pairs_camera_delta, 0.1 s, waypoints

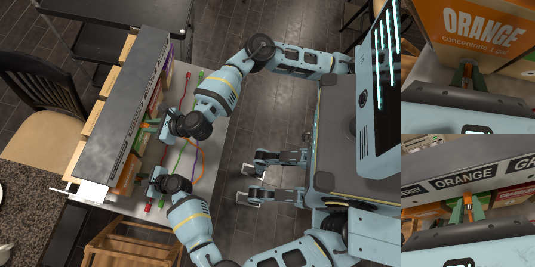R -181 -25 736, -83 -2 56, 25 -91 34, 20. L -243 180 832, -82 1 57, 23 -91 34, 20. Base. Camera 1717, 9 -33 -94

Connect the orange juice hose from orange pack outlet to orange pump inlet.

R: position x=-4 y=-1 z=+0 rotation rx=+0.0 ry=+0.1 rz=+0.0 grip=-20 | L: position x=-1 y=+0 z=+0 rotation rx=+0.4 ry=-0.7 rz=+0.3 grip=+10 | base forward=+0 left=-1 turn_left=+0.0
